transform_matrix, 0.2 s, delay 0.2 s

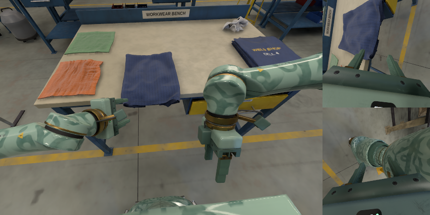R 243 -154 892, -57 3 -82, -82 5 57, 65. L 453 95 879, 65 -40 -65, -70 2 -71, 65. Base. Head -6 54. Camera 183 -7 1261, 58 -6 -81, -10 -100 0
right matrix: -0.060 -0.818 -0.573 0.243 -0.998 0.052 0.030 -0.154 0.005 0.574 -0.819 0.892; gripper: 0.065
left matrix: -0.292 -0.702 0.649 0.453 -0.918 0.016 -0.396 0.095 0.268 -0.712 -0.650 0.879; gripper: 0.065
base: 0.000 0.000 0.000
head: -0.100 0.949

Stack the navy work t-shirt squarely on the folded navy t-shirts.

right matrix: -0.059 -0.818 -0.573 0.243 -0.998 0.052 0.030 -0.154 0.005 0.574 -0.819 0.892
left matrix: -0.368 -0.494 0.788 0.450 -0.905 -0.003 -0.425 0.099 0.212 -0.869 -0.446 0.867
head: -0.099 0.948
